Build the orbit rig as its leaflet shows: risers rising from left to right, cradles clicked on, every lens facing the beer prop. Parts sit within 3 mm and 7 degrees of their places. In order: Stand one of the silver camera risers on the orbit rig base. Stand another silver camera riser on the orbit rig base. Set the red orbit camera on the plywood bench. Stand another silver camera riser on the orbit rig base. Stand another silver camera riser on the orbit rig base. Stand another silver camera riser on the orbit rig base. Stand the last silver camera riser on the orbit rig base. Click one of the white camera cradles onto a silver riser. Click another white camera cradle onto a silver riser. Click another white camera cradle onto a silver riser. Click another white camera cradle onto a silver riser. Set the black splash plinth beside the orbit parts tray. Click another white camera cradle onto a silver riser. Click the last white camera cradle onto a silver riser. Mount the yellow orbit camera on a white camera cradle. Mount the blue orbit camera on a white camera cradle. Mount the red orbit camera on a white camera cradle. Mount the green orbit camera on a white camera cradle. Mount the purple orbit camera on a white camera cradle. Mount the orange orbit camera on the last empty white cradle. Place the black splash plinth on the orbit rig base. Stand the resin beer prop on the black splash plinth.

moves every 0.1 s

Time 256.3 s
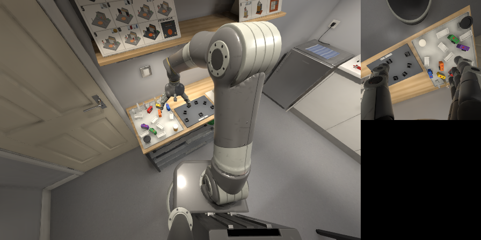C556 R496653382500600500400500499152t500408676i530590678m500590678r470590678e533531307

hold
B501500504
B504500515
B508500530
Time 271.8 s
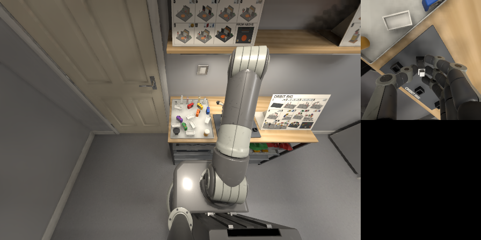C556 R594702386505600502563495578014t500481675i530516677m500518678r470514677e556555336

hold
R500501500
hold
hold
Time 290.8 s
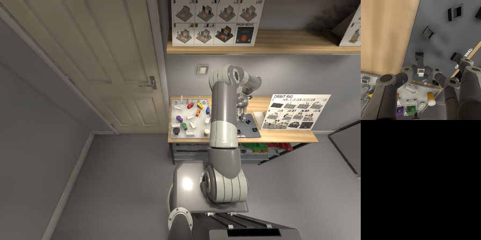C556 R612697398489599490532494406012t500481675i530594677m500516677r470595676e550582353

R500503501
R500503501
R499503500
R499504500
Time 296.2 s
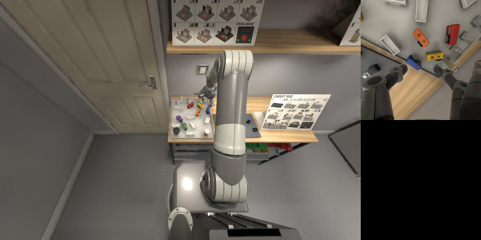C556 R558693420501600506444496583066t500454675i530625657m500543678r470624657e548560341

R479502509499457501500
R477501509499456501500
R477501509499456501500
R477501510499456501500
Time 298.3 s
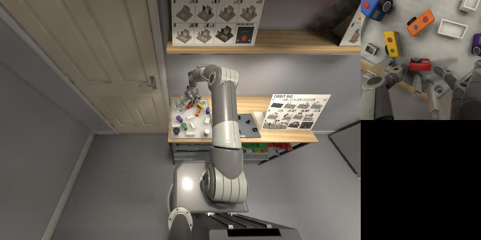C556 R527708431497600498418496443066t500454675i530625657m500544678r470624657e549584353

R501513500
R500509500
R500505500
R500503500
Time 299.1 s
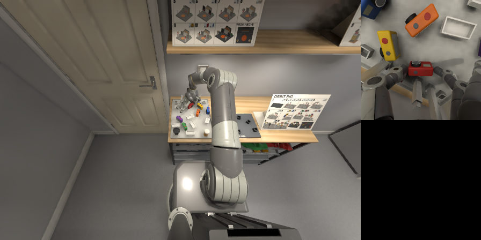C556 R528713432497600498418497443064t500455676i530625657m500542678r470624657e549587354

hold
Rt500505500m500495500
Rt500501500m500498500
Rt500509498i500496504m500486497r500496504
Rt500517496i500493506m500474493r500493506
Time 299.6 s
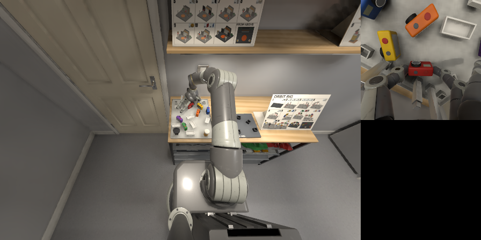C556 R528713432497600498418497443056t500459675i530623658m500538678r470623658e549587354

Rt500520495i500493506m500470491r500493506
R500499500i500492506m500472492r500492506
R500496500t500518496i500492506m500475493r500492506
R500493500t500516497i500492506m500477494r500492506
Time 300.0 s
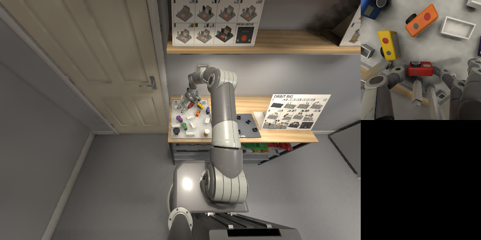C556 R528712432497600498418497443054t500460675i530614666m500537677r470614666e549587354

R500489500t500515497i500492505m500478495r500492505
R500487499t500514497i500492505m500480495r500492505
R500488500t500513498i500492505r500493504
R501491500i500492505m500481496r500492504
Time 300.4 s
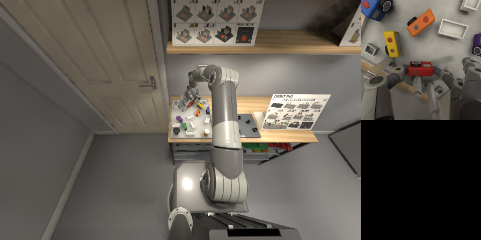C556 R528707432497600498418497443054t500460675i530605672m500537678r470605672e549583353

Ri500493504
Rt500512498m500482496r500494503
Rr500494503
hold
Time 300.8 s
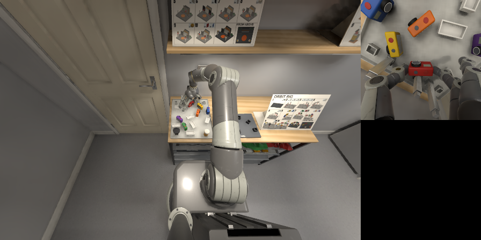C556 R528707431497600498418497443054t500460676i530599675m500537678r470597675e549583353

Rt500511498i500498501m500483496
hold
hold
R501486499
R503471498500502500500
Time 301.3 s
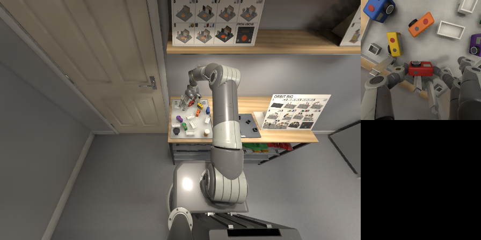C556 R528703431497600498418497443055t500460676i530598675m500537678r470595676e549581352

R510461493500508500500
R518460487500515500500
R527469484500525500500
R533482483499535500500
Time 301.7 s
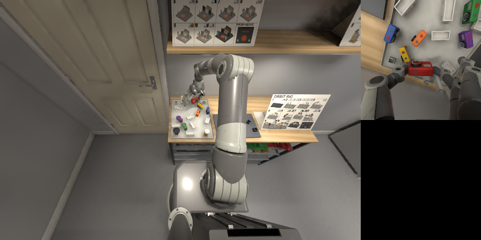C556 R537688426497600500404497471055t500460676i530598676m500537678r470595676e553567345

R534493485499541500500
R531499488499544500500
R528502490499544500500
R527502493499544500500
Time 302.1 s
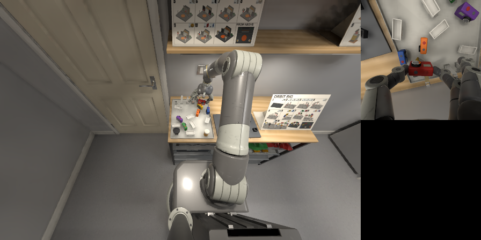C556 R551688421497600501407497538055t500460676i530598676m500537678r470595676e555561341

R527502495499544500500
R526502497499544500500
R525502499500544500500
R525502501500544500500e491502502
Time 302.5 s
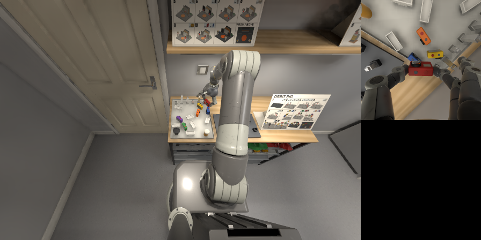C556 R563689420497600502453497588055t500460676i530598676m500537678r470595676e553560340

R525502502500544500500e491504504
R524502503500544500500
R526502505500544500500
R528503508500544500500
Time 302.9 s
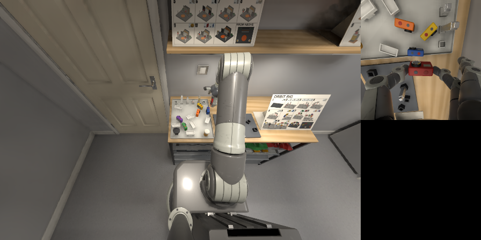C556 R574690422499600503521497598055t500460676i530598676m500537678r470595676e550563343

R530504511500544500500
R530506514500544500500
R531514517500539499500
R530524519501533499500
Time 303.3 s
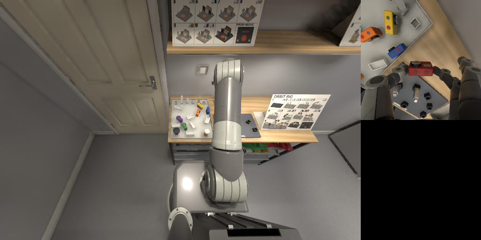C556 R588695429501600502575497566055t500460676i530598676m500537678r470595676e551574349

R524533516501522500500
R516537510501512500500
R508530505
R503520502501501499500
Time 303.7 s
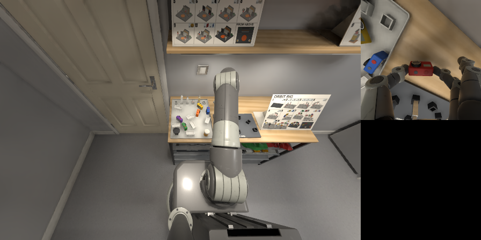C556 R594709433502600502585497552055t500460676i530598676m500537678r470595676e555589354

R500509500
R500503499
hold
R500499500
hold
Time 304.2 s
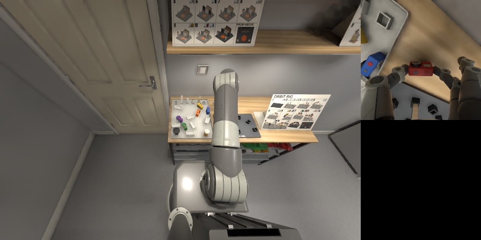C556 R594711433502600503585497552055t500460676i530598676m500537678r470595676e555591355

hold
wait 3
R499499500500501500500
hold
R499500500
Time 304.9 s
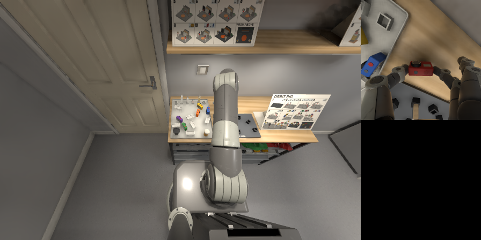C556 R594711433502600503586497551055t500460676i530598676m500537678r470595676e555590355

hold
hold
R500502500
R500505499500499500500
R500506499
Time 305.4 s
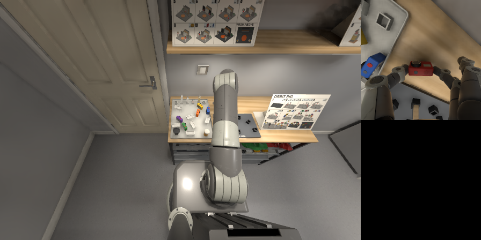C556 R594712433502600503585497552055t500460676i530598676m500537678r470595676e555591355

R500505500
R500504500
R500503500t500508499m500487498
Rt500503500m500496500
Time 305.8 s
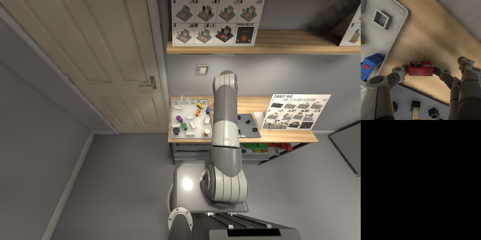C556 R594714433502600503585497552055t500460676i530598676m500537678r470595676e555593356

Rt500499500m500501500
Rt500498500m500502500
Rt500497500m500503500
Rt500496500m500504500
Rt500493500i500513492m500507500r500514492
Rt500495500i500520488r500519489
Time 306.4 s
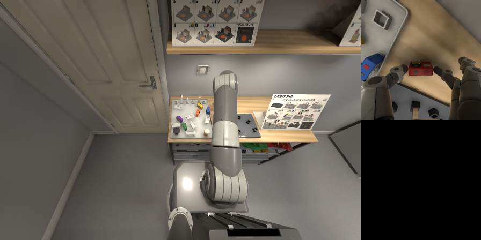C556 R594714433502600503585497552067t500454676i530603673m500544678r470601673e555593356

Ri500520487m500504500r500524485
Ri500514490r500517488
Rt500499500r500511491
Ri500508493r500506495
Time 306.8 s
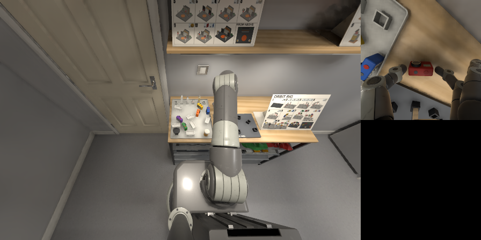C556 R594714433502600503585497552071t500452676i530620661m500546678r470621659e555593356

Ri500505496r500504497
Ri500504496
Ri500502498
R500498499
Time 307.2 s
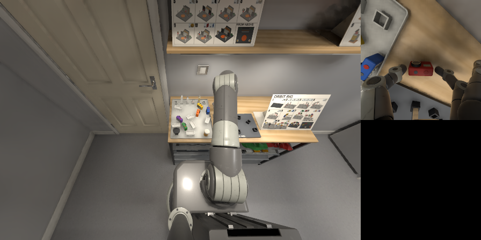C556 R594714433502600503585497552071t500452676i530624657m500546678r470624657e555593356

R500488499
R500475500
R496462501501502500500
R491455501501505500500t500504500m500496500
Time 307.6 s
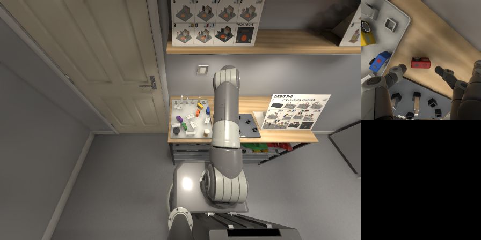C556 R592701433502600504586496550071t500452676i530624657m500546678r470624657e553585353

R483460500500510500500t500512500m500488500
R475472498501516501500m500488500
R468485496502525501500t500512500m500488500
R464493492503532500500t500512500m500489500
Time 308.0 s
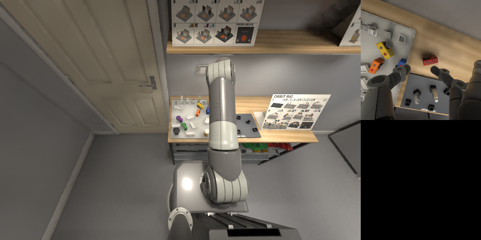C556 R581690432503600506598496520047t500463676i530624657m500534678r470624657e544574349

R461499490503537499500t500506499i500498501m500491498r500499500
R461503489504540498500t500503500i500500499m500497500r500500499
R463504490504541497500t500504499i500500501m500494499r500500499e446503491
R465504491503541497500t500511497i500497503m500484496r500499500e446510491
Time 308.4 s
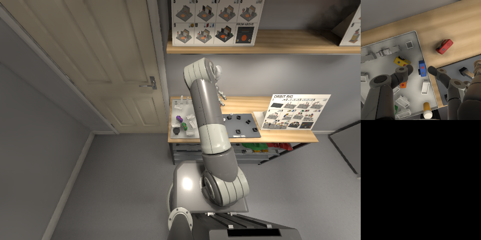C556 R564691427511599508591494459034t500469675i530624657m500526677r470619662e522571345

R465505494503541497500t500502500i500501500m500497500r500505496
R465505498503541496500t500507498i500496504m500491497r500503497
R465505504502541495500t500497502i500502498m500509503r500509492
R465505511501540495500m500507502r500505496
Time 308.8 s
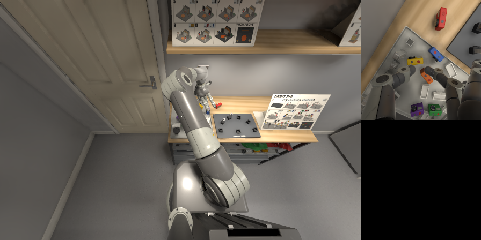C556 R549693427520598503548492413024t500474675i530622659m500521677r470620661e502582343

R469507519500535496500r500503497
R473508526500530497500r500503497
R478510527500524498500
R484511526500516499500t500499500
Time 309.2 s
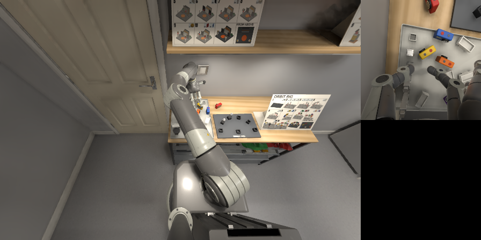C556 R537697437524597493507491401031t500472676i530624657m500526678r470624658e500602348

R489511524500510499500
R494512518500506500500
R497513511500503501500
R500508506
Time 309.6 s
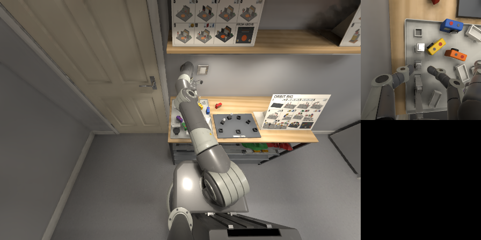C556 R534702444524596490498490401032t500471676i530624657m500526678r470624657e512615354

R502502502
hold
R500499501501500500500
hold
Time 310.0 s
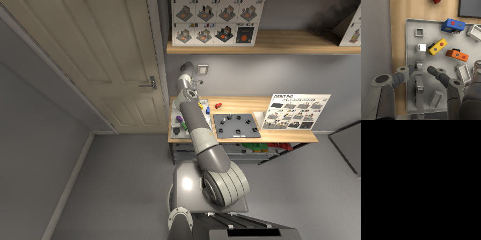C556 R534702444524597490498491400032t500471676i530624657m500526678r470624657e513616354

R501500500
hold
hold
R500506500
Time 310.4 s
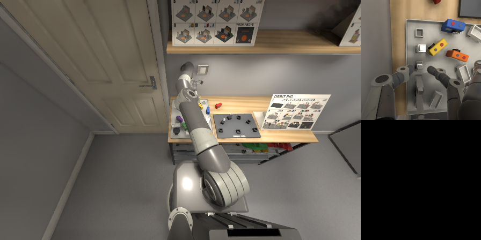C556 R534702444524597491498491400032t500471676i530624657m500526678r470624657e512615354

R500512500500499500500
R500516500
R499516500500499500500
R500513500
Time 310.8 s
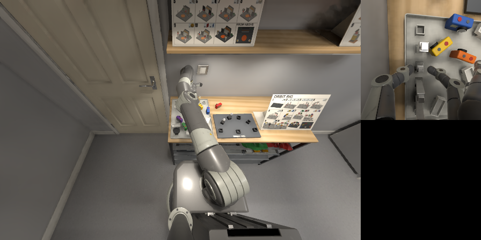C556 R534709444525596491499490400032t500471676i530624657m500526678r470624657e513619354

R500509500
R500505500
R500503500
hold
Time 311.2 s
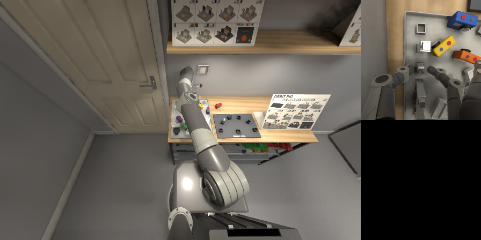C556 R534711444524597491499491400032t500471676i530624657m500526678r470624657e514621355

hold
R501499500t500505500m500496500
Rt500512500m500489500
Rt500506498i500498502m500491497r500498501
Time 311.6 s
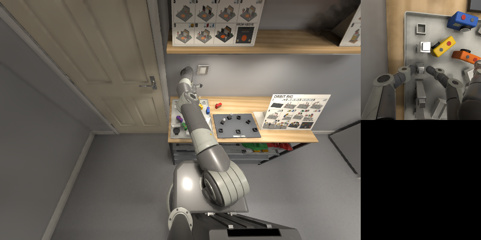C556 R534711444524597491499491400021t500477676i530624657m500521678r470624657e514621355

Rt500503500i500501500m500498500r500501500
Rt500502499m500498499
Rt500510497i500496503m500486496r500498503
Rt500519493i500493506m500473488r500493506
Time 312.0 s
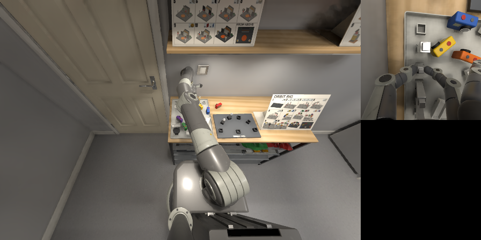C556 R534711444524597491499491400013t500480675i530621661m500516677r470623658e514621355

Rt500522490i500492507m500468484
Rt500521491i500494505m500470485r500492506
R500496500i500494504r500492506
R500492500t500519492i500494504m500471486r500492506
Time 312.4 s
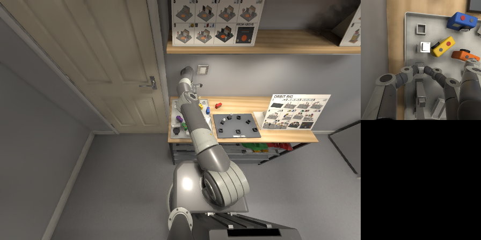C556 R534710444524597491499491400012t500481675i530610669m500516677r470614666e514621355

R500487500m500472486r500492505
R500485500m500472487r500492505
R500486500t500518492i500503498r500492505
R500491499r500492505
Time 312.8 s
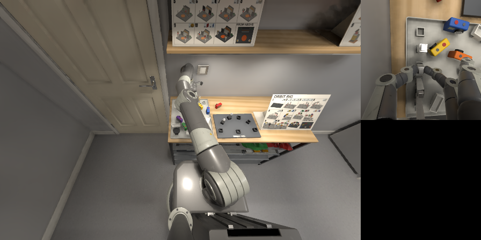C556 R534704444524597491499491400012t500481675i530605672m500516677r470605672e513617354

R500495500r500492505
Ri500503498m500473487r500494503
hold
hold
R500500499r500498500
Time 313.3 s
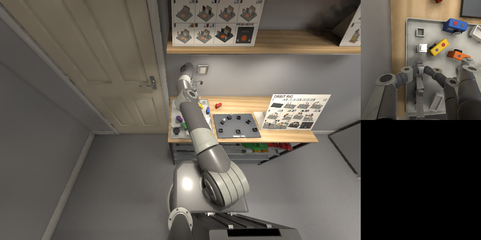C556 R534704444524597491499491400012t500481675i530605672m500516677r470597675e513616354

hold
Rr500498501
hold
R500498500
R502488497
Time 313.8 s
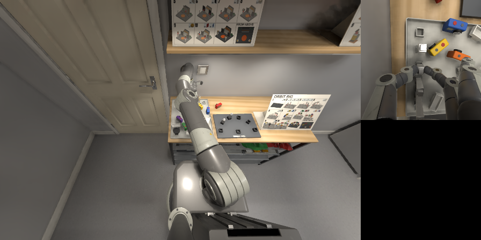C556 R534703444524597491499491400012t500481675i530605672m500516677r470595676e512616354

R505477492
R511476483
R517480475500501500500
R521485469
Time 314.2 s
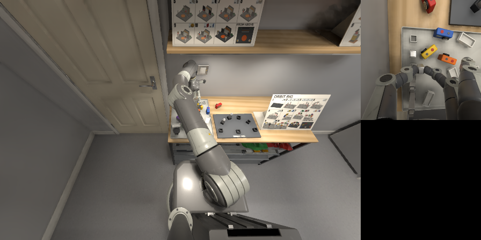C556 R539694437524597491499491400012t500481675i530605672m500516677r470595676e504603350

R525491462e477472483
R529496457499501499500e479476482
R532500453499502499500
R534502450500502500500
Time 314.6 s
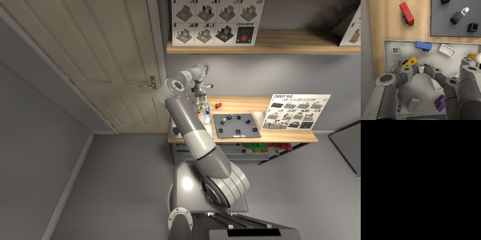C556 R552692419524597491498492400012t500481675i530605672m500516677r470595676e495590342

R535504448500502500500
R535504447
R535504448499502499500
R535503448
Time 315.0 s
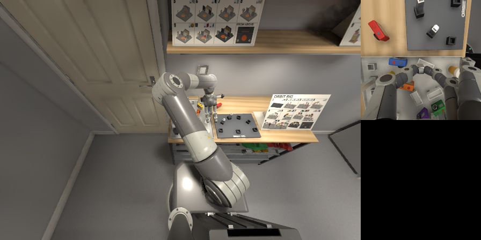C556 R567694396523597492495492400012t500481675i530605672m500516677r470595676e494580337

R536505448500502500500
R534507450500502500500
R530510455
R524512464
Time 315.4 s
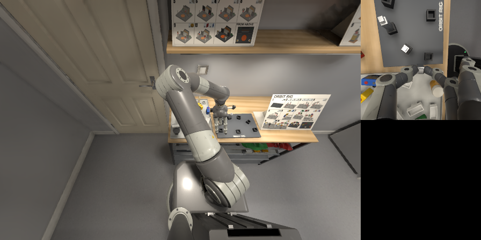C556 R582697374523597492493493400012t500481675i530605672m500516677r470595676e499572336

R516513477
R509512487500501500500
R504507495
R501502499
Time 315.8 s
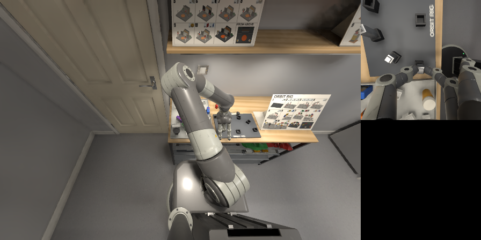C556 R587702367523597491493493401012t500481675i530605672m500516677r470595676e503572338

R500500500
hold
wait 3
R500501500
R500503501
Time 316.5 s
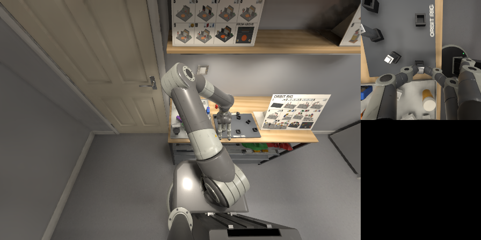C556 R587703367523597491492493401012t500481675i530605672m500516677r470595676e503572338

R500504501
R500504500
R500505499
R500505500
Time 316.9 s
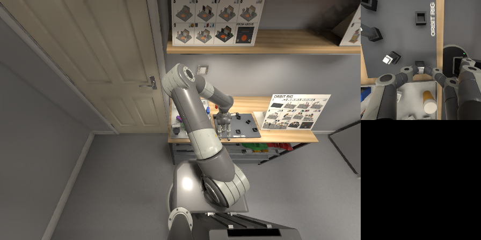C556 R587705367523597491492493401012t500481675i530605672m500516677r470595676e503574339

R500503500
hold
hold
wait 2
R500503500
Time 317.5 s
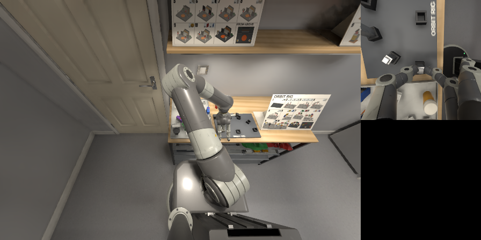C556 R587705367523597491492493401012t500481675i530605672m500516677r470595676e504574340

R500507500
R500508500
R500507500
R500504500
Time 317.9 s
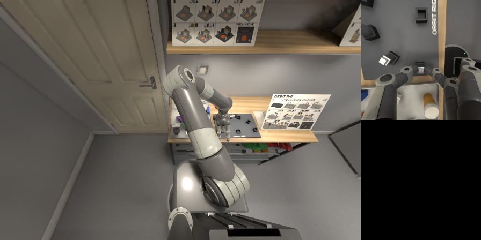C556 R587708367523597491492493401012t500481675i530605672m500516677r470595676e504576341

R500502500t500513495i500502499m500479491
R500502500t500505499i500501500m500493498
Rt500499500m500501500
Rt500498500m500502500
Rt500496500m500503500
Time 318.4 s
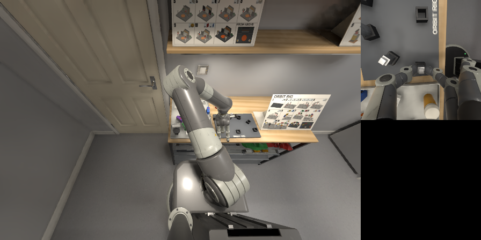C556 R587709367523597491492493401015t500480675i530605672m500518677r470595676e504576341

hold
Rt500497500i500502499m500503500r500502499
Ri500508495r500511494
Rt500498500i500512492m500503500r500517491
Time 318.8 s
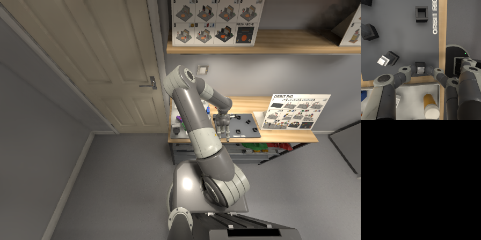C556 R587709367523597491492493401021t500476675i530607671m500521677r470597675e504577341

Rt500498501i500509494m500502501r500522486
Ri500512491m500502501r500516489
Ri500507494r500512490
Rt500499500r500508493
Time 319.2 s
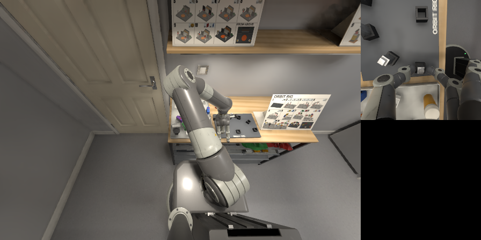C556 R587709367523597491492493401026t500475676i530618663m500523678r470619662e504576341

R500497499i500505496r500506495
R500486499
R500474500
R500468501i500505496
